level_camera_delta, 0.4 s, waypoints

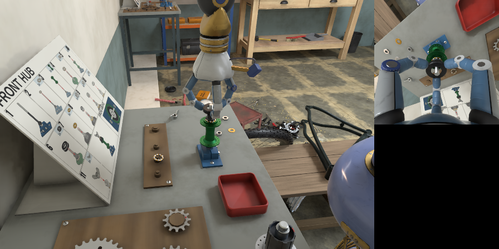R 55 315 566, 0 100 0, -81 0 -59, 36, tips 0 -26 132, 22 12 133, -23 13 133. Base. Camera 451, -1 53 85, 100 1 0

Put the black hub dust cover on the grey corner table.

R497458524500516500485t500502499i494499497m506497497 B500500500
